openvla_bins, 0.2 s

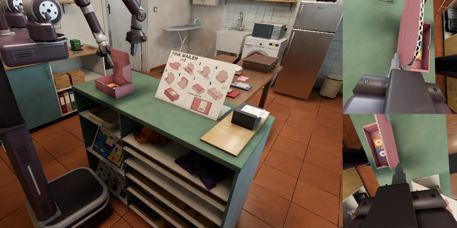R -223 -357 1205, -25 73 64, 69 -33 65, 0. L -382 -325 1349, 43 90 1, -68 33 -65, 8. Base. Camera 551, 4 -87 -50

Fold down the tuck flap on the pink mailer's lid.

102 113 147 127 128 128 1 128 128 128 128 128 128 1 128 128 128
